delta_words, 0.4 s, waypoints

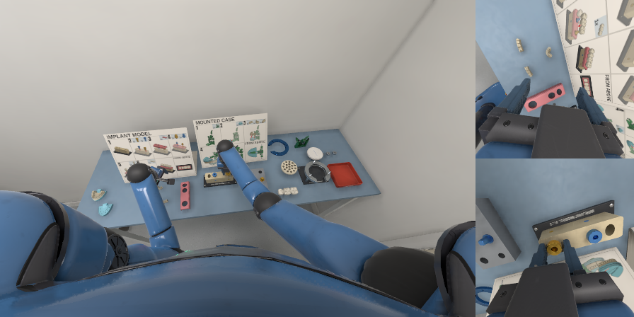R -56 788 439, 0 100 0, -100 0 0, 35. L -381 706 340, -15 94 31, 35 -24 91, 94. Base. Camera 1717, 0 83 56, 100 0 0

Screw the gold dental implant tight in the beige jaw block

R right 0 close 35 L right 0
